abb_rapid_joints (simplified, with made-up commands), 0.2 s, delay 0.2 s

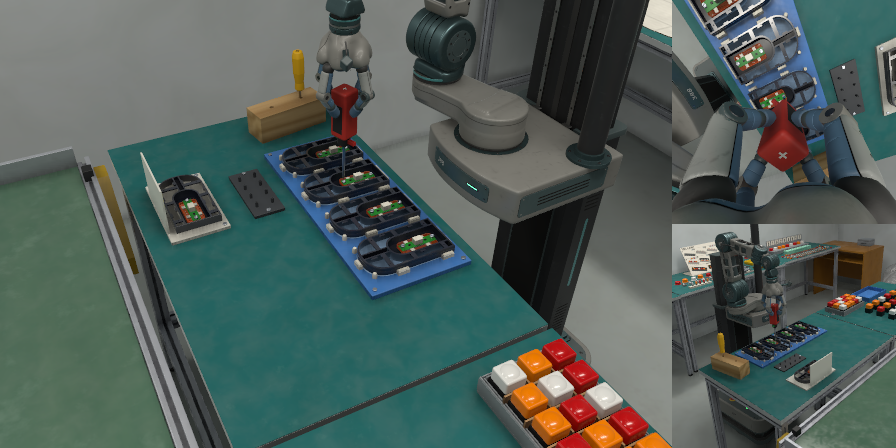R joints 78 -86 -13 126 0 66 80, 349 -127 1016, 1 0 -100, 31 -95 0, 35, tips 0 -27 156, 26 0 157, 0 27 156, -28 0 157. Torso joints 581. Base. Camera 935 941 1675, -37 -69 -62, -88 47 -1
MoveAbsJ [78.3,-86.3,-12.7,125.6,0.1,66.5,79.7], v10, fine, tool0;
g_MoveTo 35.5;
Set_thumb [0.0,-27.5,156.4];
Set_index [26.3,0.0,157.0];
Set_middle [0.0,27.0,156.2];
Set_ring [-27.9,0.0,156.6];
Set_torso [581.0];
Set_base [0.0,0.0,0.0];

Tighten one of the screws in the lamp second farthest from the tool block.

MoveAbsJ [73.3,-89.7,-14.2,124.2,0.9,69.9,89.8], v150, fine, tool0;
g_MoveTo 20.4;
Set_thumb [0.0,-6.0,146.4];
Set_index [-8.7,-7.0,136.0];
Set_middle [1.0,-2.1,140.1];
Set_ring [6.1,-7.0,136.5];
Set_base [-0.2,0.0,0.0];
